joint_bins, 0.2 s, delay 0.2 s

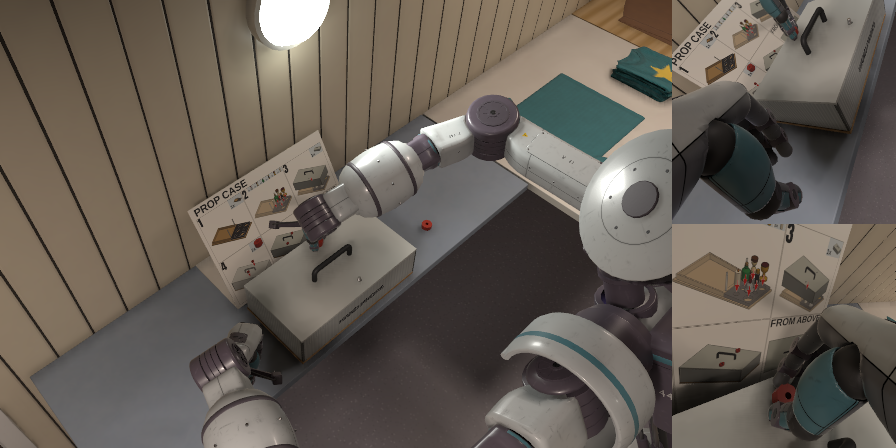R joints 121 3 -104 81 66 -99 127, 777 140 933, 0 1 -100, 65 -76 0, 18, tips 21 37 153, 30 74 154, 6 78 154. L joints 86 92 -65 110 109 -51 -35, 591 492 970, 1 0 -100, -71 70 -1, 34, tips 21 -31 154, 30 -85 155, 6 -86 155. Torso joints 434. Base. Camera -3 802 2230, 46 -44 -77, -68 -73 0

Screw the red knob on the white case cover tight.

129 131 127 135 123 135 118 43 128 128 128 128 128 128 128 128 128 128 128 128 128 128 128 128 73 128 128 128 128 128 128 128 128 128 128 128 128 128
